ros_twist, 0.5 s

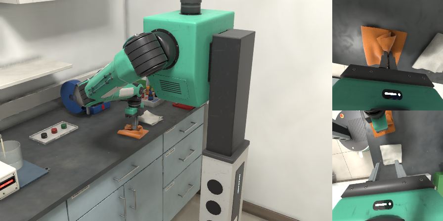R 468 -362 212, 0 24 -97, 100 0 0, 42. L 459 -192 30, 0 0 -100, 8 -100 0, 3. Base. Camera -547 1127 832, 48 -78 -39, -85 -53 1

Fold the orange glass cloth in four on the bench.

right_twist: {linear: {x: 0.000, y: 0.000, z: 0.000}, angular: {x: 0.00, y: 0.00, z: 0.00}}
right_gripper: {position: 0.042}
left_twist: {linear: {x: 0.002, y: -0.022, z: -0.002}, angular: {x: -0.02, y: 0.00, z: 0.00}}
left_gripper: {position: 0.040}
cmd_vel: {linear: {x: 0.000, y: 0.000}, angular: {z: 0.000}}
